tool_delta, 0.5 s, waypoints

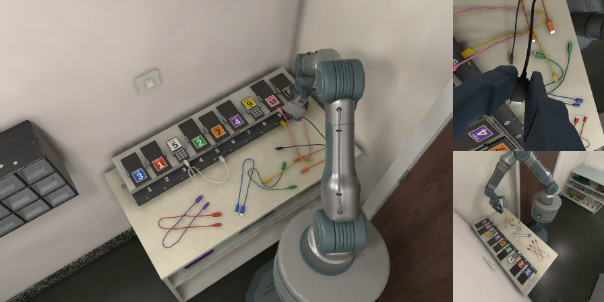R 229 1353 883, -4 98 -20, -19 -21 -96, 14. Base. Camera 2403, -3 88 48, 100 3 0

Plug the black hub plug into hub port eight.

R424460642501485572494 B500500500
